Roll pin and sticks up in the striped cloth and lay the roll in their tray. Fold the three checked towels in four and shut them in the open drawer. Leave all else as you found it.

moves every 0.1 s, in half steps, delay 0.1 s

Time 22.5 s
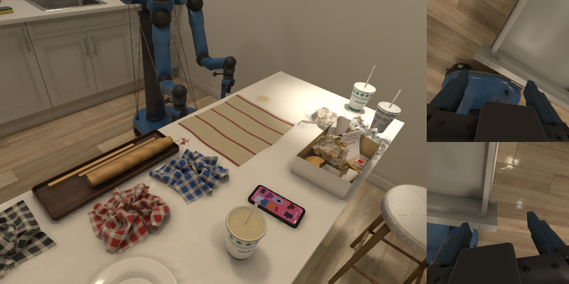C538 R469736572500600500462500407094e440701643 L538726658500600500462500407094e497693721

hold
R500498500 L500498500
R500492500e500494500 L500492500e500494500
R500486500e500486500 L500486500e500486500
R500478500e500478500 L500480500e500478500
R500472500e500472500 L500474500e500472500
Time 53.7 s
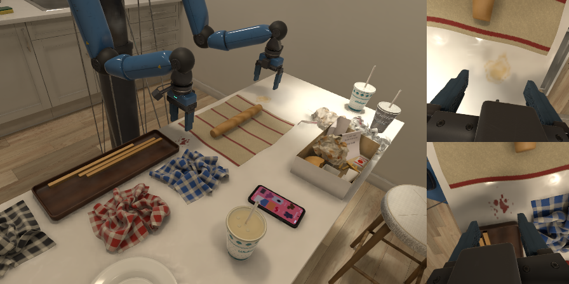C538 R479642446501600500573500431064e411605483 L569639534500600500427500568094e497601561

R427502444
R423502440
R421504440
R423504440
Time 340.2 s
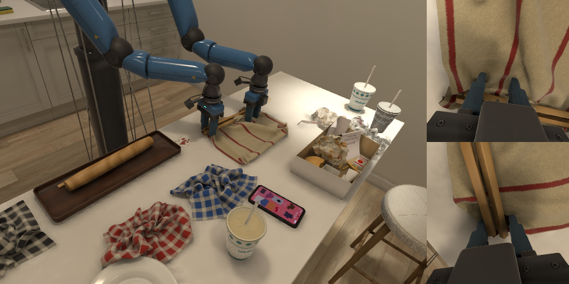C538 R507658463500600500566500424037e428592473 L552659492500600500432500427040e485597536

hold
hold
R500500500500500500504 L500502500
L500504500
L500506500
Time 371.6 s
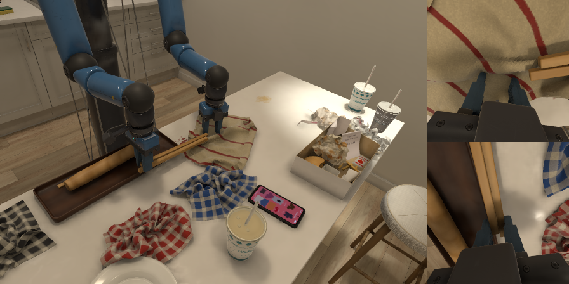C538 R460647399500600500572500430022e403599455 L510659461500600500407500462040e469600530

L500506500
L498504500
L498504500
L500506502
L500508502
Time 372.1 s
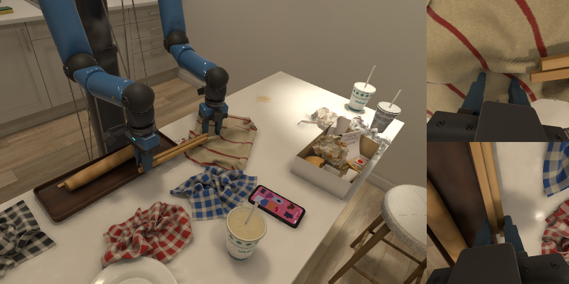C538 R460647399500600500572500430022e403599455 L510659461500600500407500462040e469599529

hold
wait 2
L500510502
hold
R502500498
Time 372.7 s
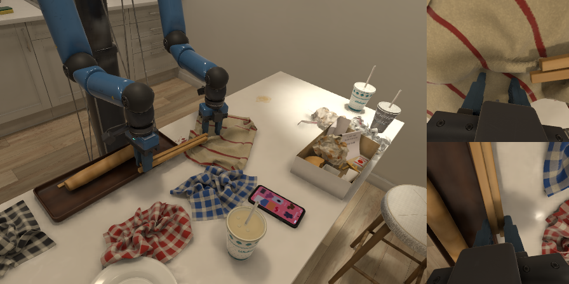C538 R460647400500600500572500430022e403599455 L510659461500600500407500462040e469599529

R500500494
R495500490
R493500490
R495500490
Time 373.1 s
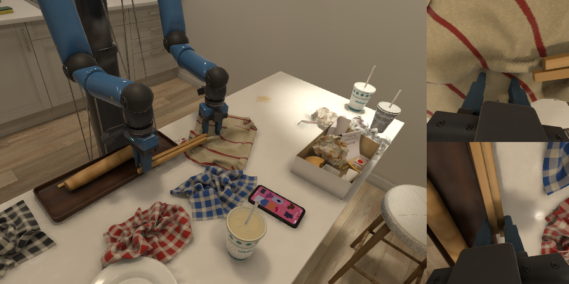C538 R459647398500600500572500430022e403599454 L510659461500600500407500462040e469599529

R495500490
R493502490
R493502490
R495500490
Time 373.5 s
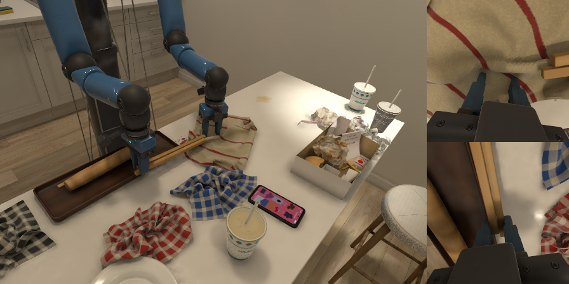C538 R457648396500600500572500430022e403599454 L510659461500600500407500462040e469599529

R495500490
R495502490
R495502490
R495500490
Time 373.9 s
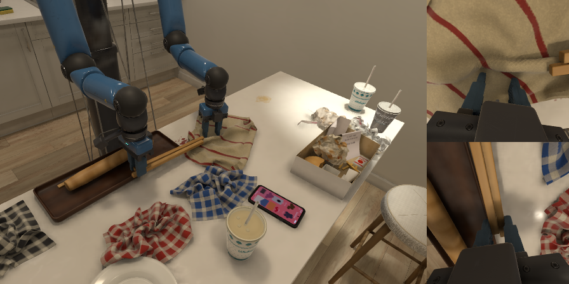C538 R456648394500600500572500430022e403599453 L510659461500600500407500462040e469599529

R495500490
R495500490
R495500490
R495500490
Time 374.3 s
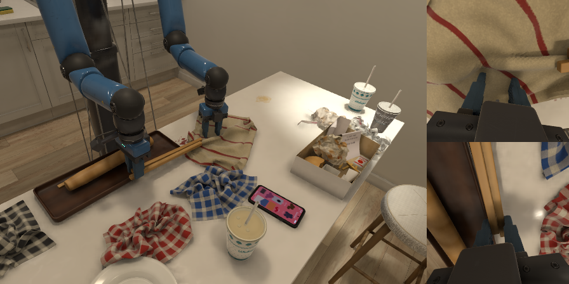C538 R455648392500600500572500430022e403598452 L510659461500600500407500462040e469599529

R495500490
R495500490
R495500490
R495502490
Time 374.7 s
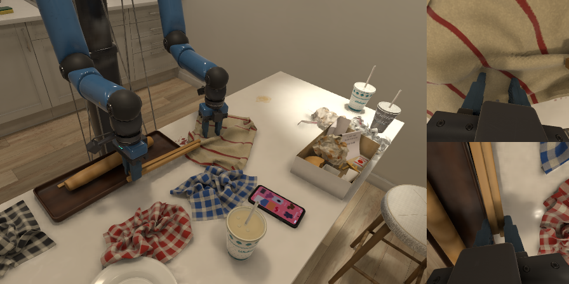C538 R453648390500600500572500431022e403598451 L510659461500600500407500462040e469599529

R493502490
R493500490
R495500490
R495500490
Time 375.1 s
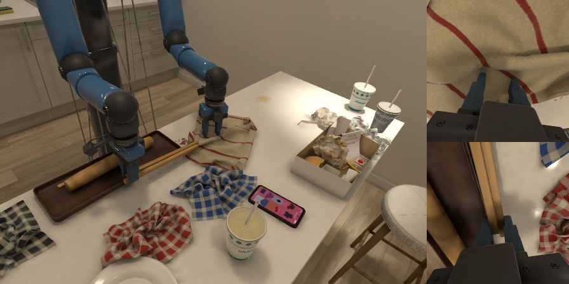C538 R452648388500600500572500431022e402598450 L510659461500600500407500462040e469599529

R495502490
R495502490
R495500490
R495500490
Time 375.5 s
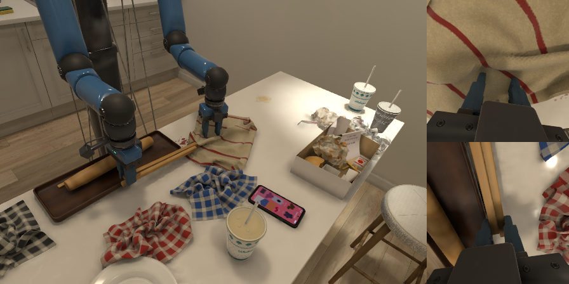C538 R450648386500600500572500430022e402598449 L510659461500600500407500462040e469599529

R495502490
R493502490
R493500490
R495500490
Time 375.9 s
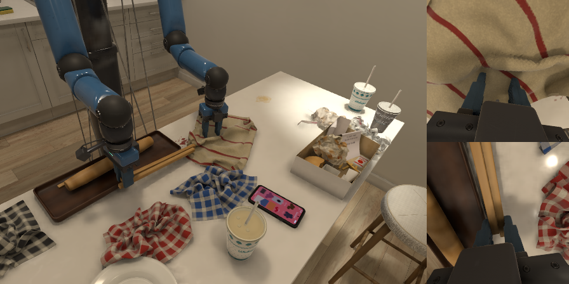C538 R449649384500600500572500430022e402597448 L510659461500600500407500462040e469599529

R495500490
R495500490
R495500490
R495500490
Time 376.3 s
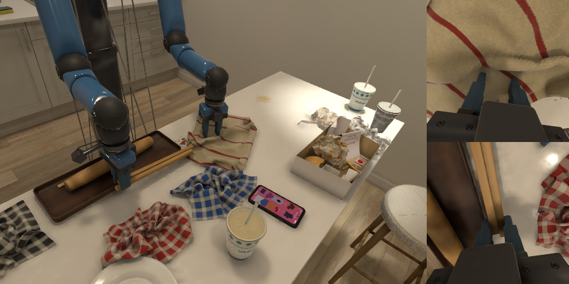C538 R448649382500600500572500430022e402597447 L510659461500600500407500462040e469599529

R495502490
R495502490
R495500490
R495500490
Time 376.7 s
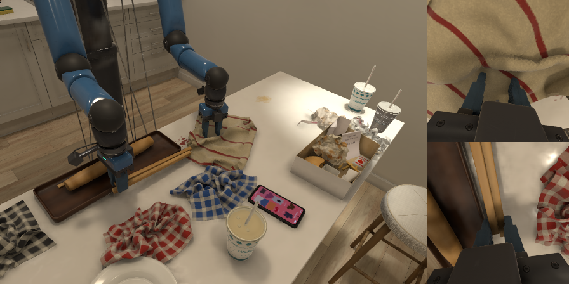C538 R446649380500600500572500430022e402596446 L510659461500600500407500462040e469599529

R495502490
R495502490
R493500490500498500500
R493500490
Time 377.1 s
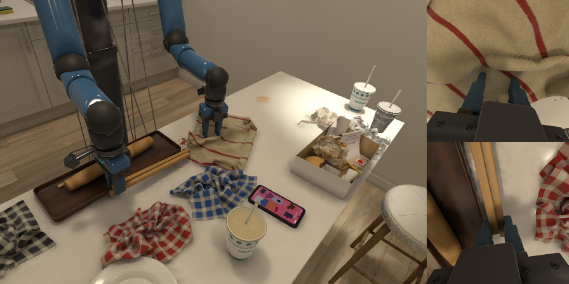C538 R445649378500600500572500431022e402596445 L510659461500600500407500462040e469599529

R495500490
R495500490
R495500490
R495502490
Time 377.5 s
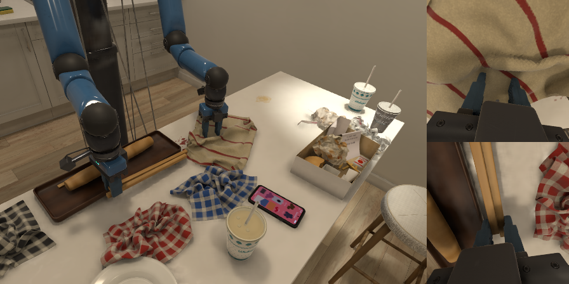C538 R443649376500600500572500431022e401596443 L510659461500600500407500462040e469599529

R495502490
R495500490
R496500492
R496502492
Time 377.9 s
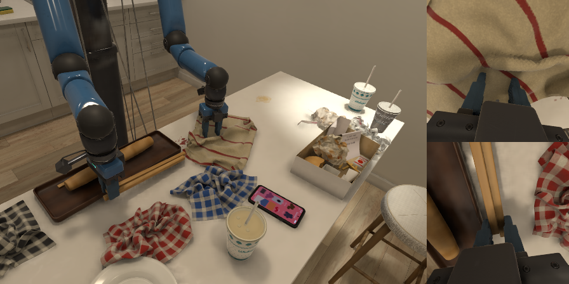C538 R442649374500600500572500431022e401595442 L510659461500600500407500462040e469599529

R495502490
R493500490
R493500490
R495500490
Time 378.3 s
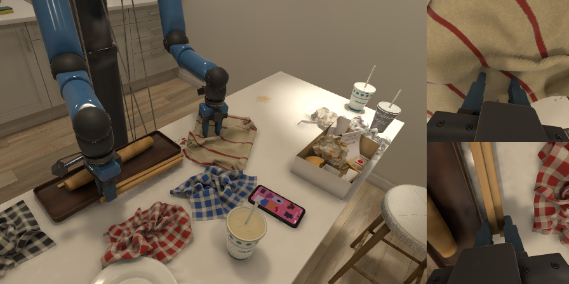C538 R440650372500600500573500431022e401595441 L510659461500600500407500462040e469599529

R495500490
R495500490500498500500
R495502490
R495502490
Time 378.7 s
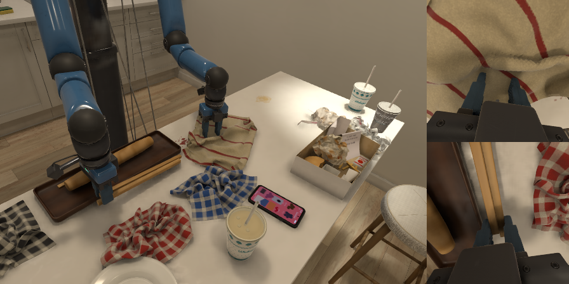C538 R439650370500600500573500431022e401594440 L510659461500600500407500462040e469599529

R496500492
R498500494
hold
R502500500
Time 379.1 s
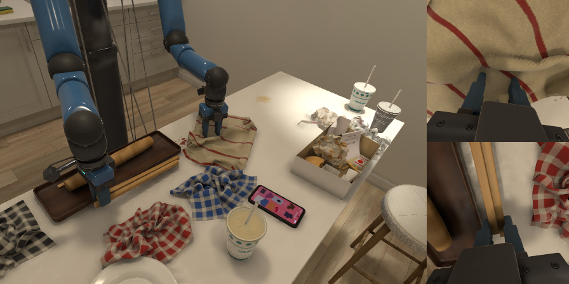C538 R438650368500600500573500432022e401594439 L510659461500600500407500462040e469599529

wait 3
R502502500
R504502498
hold
hold
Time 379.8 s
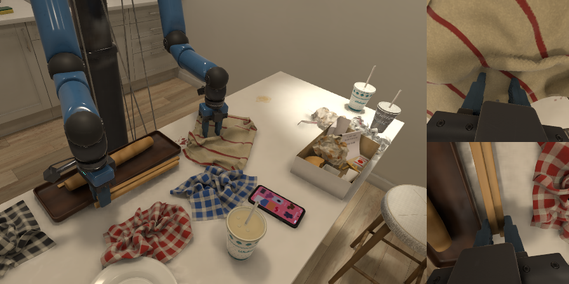C538 R438650368500600500573500432022e401594439 L510659461500600500407500462040e469599529

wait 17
R502504500
R500512498
R500518496
R500522496
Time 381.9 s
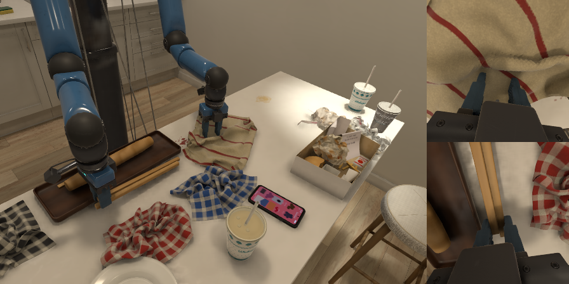C538 R438652368500600500573500432022e401593438 L510659461500600500407500462040e469599529

R500524496
R500524496
R500520496
R500516496
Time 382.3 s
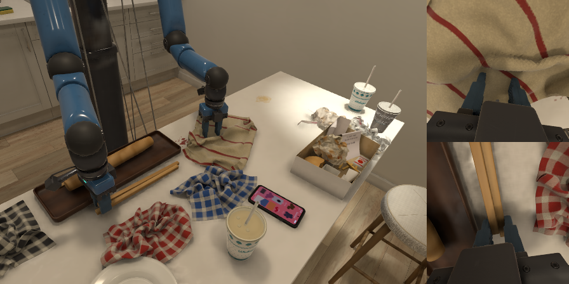C538 R438657367501600501573500432023e401593437 L510659461500600500407500462040e469599529

hold
hold
hold
hold
R500502498498500502514
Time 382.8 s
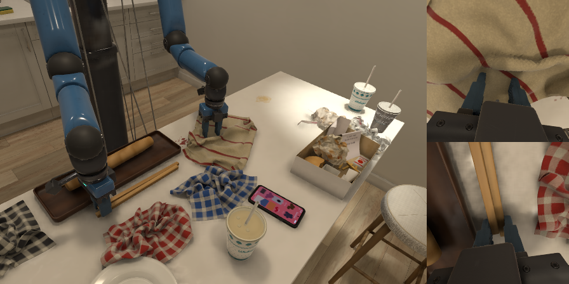C538 R438658367501600501573500432022e401593437 L510659461500600500407500462040e469599529

hold
hold
hold
hold
R502500500500500500500
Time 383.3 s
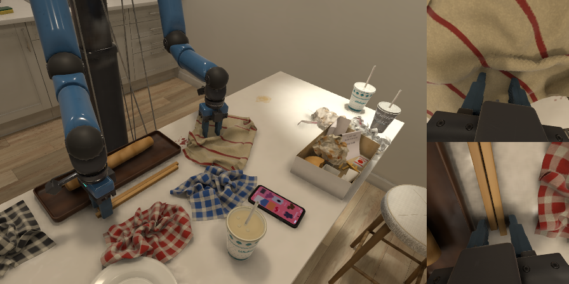C538 R438658367500600500573500432036e401593437 L510659461500600500407500462040e469599529

hold
hold
R502488500500502500503 L500504502500500500490
R502472500 L500496504500500500490
R502458504500504500500 L500486506500500500490
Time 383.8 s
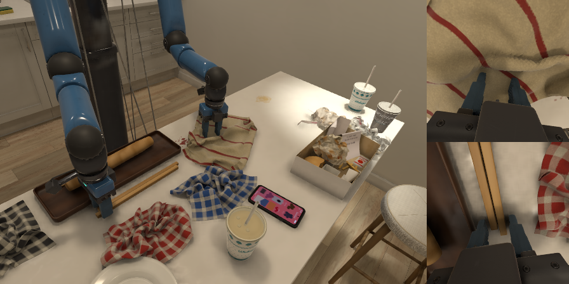C538 R438656367500600500573500431036e401593438 L510659461500600500407500462040e469600530

R504450508500508500496 L500474506
R507454514500516500500 L499472510
R511460521500526498500 L499474512500500500504
R518464533500530498500 L501476512
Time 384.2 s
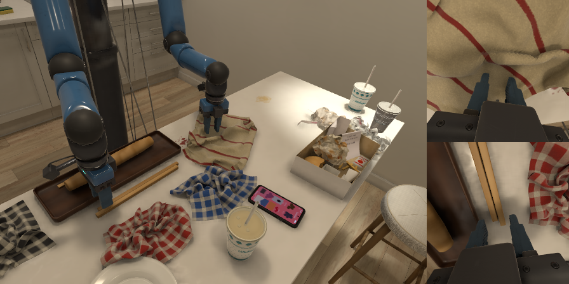C538 R439646369500600499566499425035e401594440 L510654462500600500407500462030e469600531

R524468545500532498500 L501476512
R531470554498532498500 L501478514
R535472562500532496500 L501480516500498500500
R536476566500530496500 L501482518
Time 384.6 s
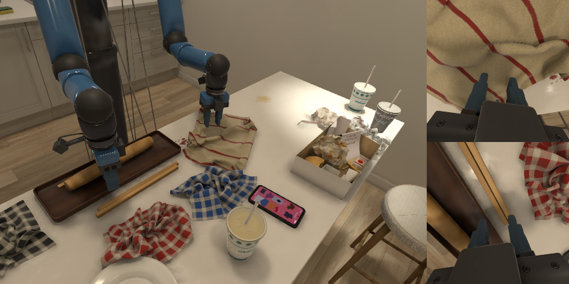C538 R445639379502600498545497411035e401597447 L510649465500600499407500462034e468601533

R534480566500530498500 L501482522500498498500
R534484564500532498500 L501480524498496498500
R531488560500532498500 L501480526
R529492556502532498500 L500482528500498500500
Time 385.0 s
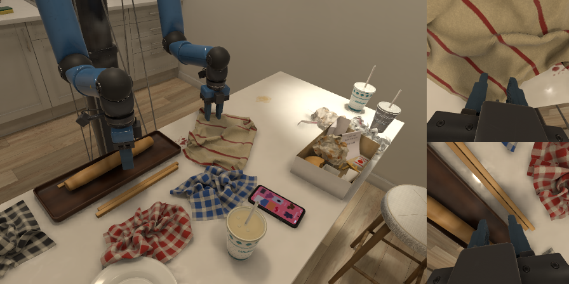C538 R453635394504600496523496403035e401600455 L510645470501600498408500460034e466602537

R527494555502532498500 L500484530500498498500
R527496557502530498500 L502484532500496498500
R527494557502530498500 L502484534
R525494557502532498500 L500484536498498500500
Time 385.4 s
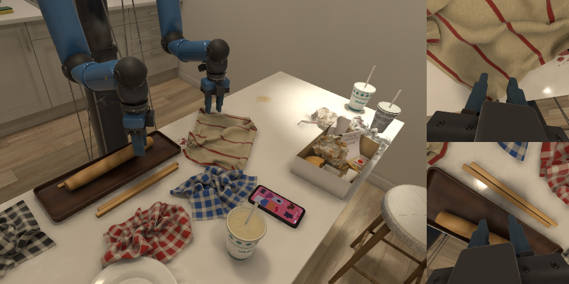C538 R459634406504600496499496400035e401601460 L511641477502600498409501458034e464603541

R525496557502532498500 L500486540498498498500
R527496557502532496500 L502488542500498498500
R525496557502532498500 L502488542500498498500
R525496557502532498500 L500490544500496500500
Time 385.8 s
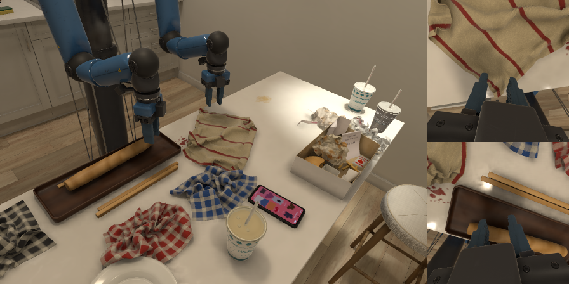C538 R465633419505600496474497403035e400602465 L511638486503600497410501457034e461605547

R525498555502530498500 L500490544500496500500
R520500545500524498500 L500492538
R514500533500518498500 L501496526
R507500518 L501498514
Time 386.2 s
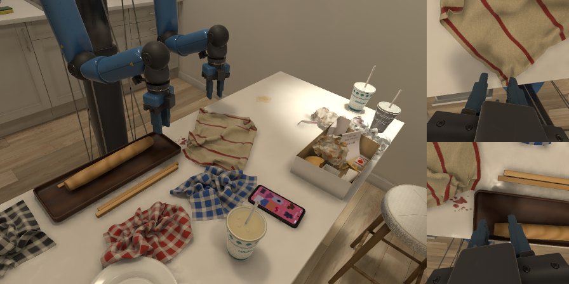C538 R469632429505600495456497410035e401602467 L511636494503600496411501455034e459605551

hold
hold
hold
hold
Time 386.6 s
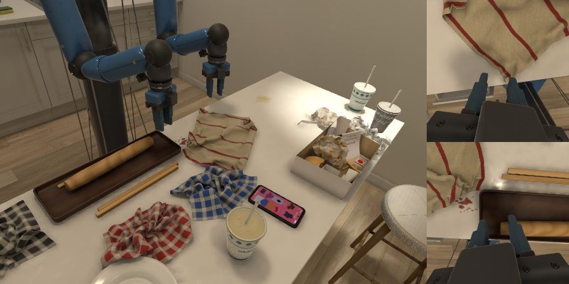C538 R470632431505600495453498412035e401603468 L511636496503600497411502455034e458605552

hold
R498498502
hold
hold
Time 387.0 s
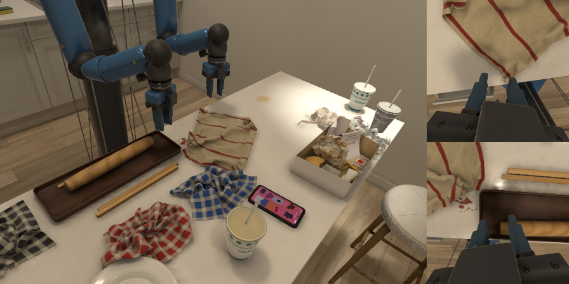C538 R470632431505600495453498412035e400603468 L511636496503600497411502455034e458605552

hold
R516500497500498500500 L506500498498492500500
R534500494498496500500 L514500493498484500500
R552502491498494498500 L523502489500478500500
R564506491498492496500 L533504486500472502500
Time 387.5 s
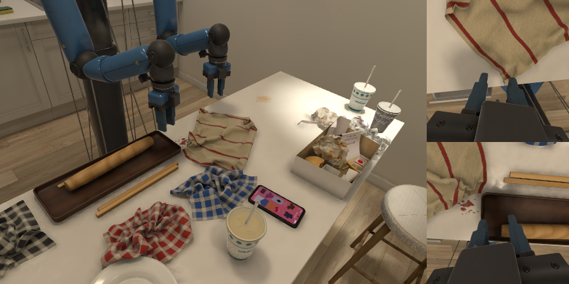C538 R475632430506600494455497411035e405601466 L513636494504600496415501448034e460605550

R569508486496490496500 L535506484500470502500
R569510486496490498500 L537508482500470502500
R567510486496490498500 L537508482500468500500
R565512486496490496500 L537508484500468500500
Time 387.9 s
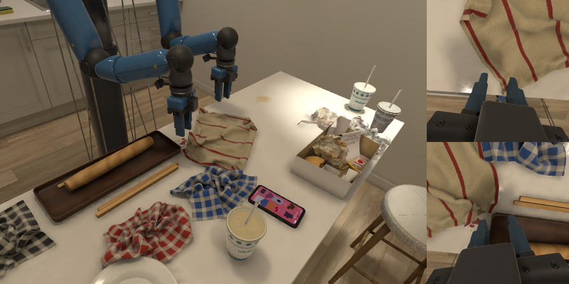C538 R488634428507599493461496408035e413598463 L520638491503600497427500432034e464604546

R565512484496492496500 L539510482500470502500
R565514484496492496500 L541510482498470502500
R565516482496490494500 L543512482500470502500
R565520480494490494500 L545516480502470502500
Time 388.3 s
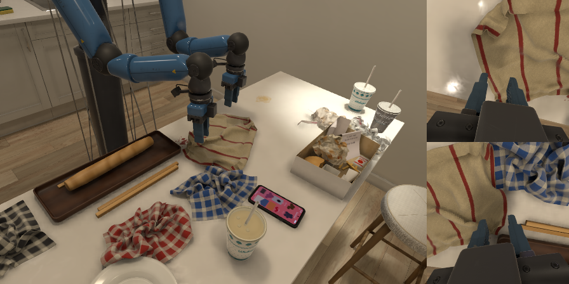C538 R505638424510599490468494406035e426590459 L530640487502600498448499415034e473601539

R563522479494490496500 L547520477502470502500
R559524481494490496500 L547522477500470502500
R549520485494492494500 L539518482500476502500
R535514488496494496500 L529512488500482500500
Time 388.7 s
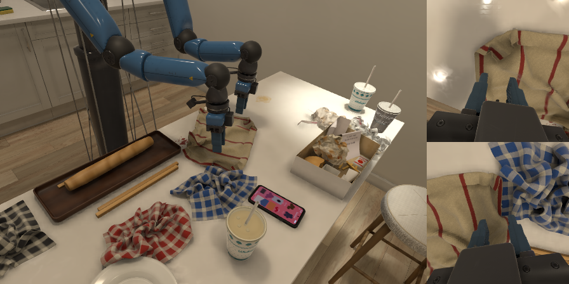C538 R517643420513598487474491404035e434584457 L539644483500600499466500406034e479598534

R516506493 L514504493
L502500498500498500500
hold
hold
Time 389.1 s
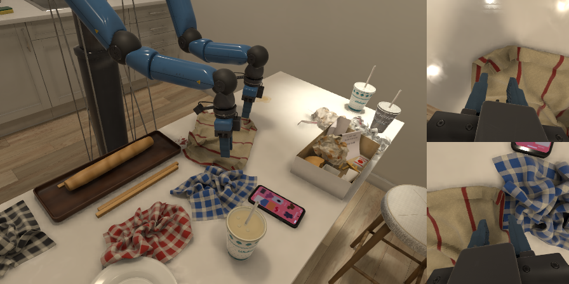C538 R521645419515598486476490403035e438580456 L543646481500600500474500403034e483597532

R500500500
hold
L502502500500500500510
L502506500
